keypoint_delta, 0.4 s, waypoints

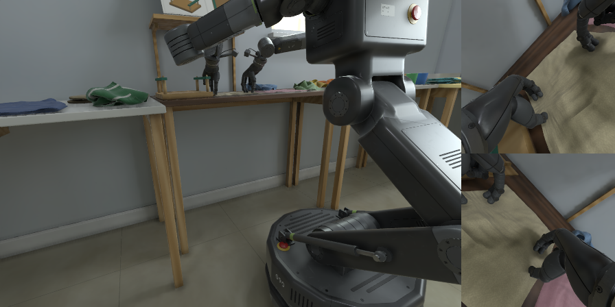R 95 53 1199, -1 100 0, -59 0 80, 35, tips 15 20 124, 23 69 125, 6 70 125, -10 40 66, -21 39 59. L -80 53 1127, -1 100 0, 22 1 -98, 35, tips 15 -20 125, 24 -70 126, 6 -70 125, -10 -40 66, -21 -39 59. Base. Camera 848, -1 32 95, 100 3 0

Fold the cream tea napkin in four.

R500505501492500511509500489t501506500i500492500m500492500r500500500l499500500 L499507500497499514504499483t501492500i500510500m500508500r500500500l500500500 B500500500
